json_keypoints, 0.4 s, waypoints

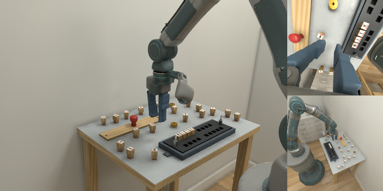R 516 -75 86, -2 -1 -100, -99 12 2, 29. Camera -35 643 494, 63 -70 -34, -74 -67 2
{"arm": {"points": [518.7, -74.5, 206.0, 540.2, -78.3, 85.5, 491.9, -72.4, 86.5]}}

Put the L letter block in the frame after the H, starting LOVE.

{"arm": {"points": [573.1, -26.6, 188.1, 596.9, -29.1, 68.0, 548.6, -23.0, 68.2]}}
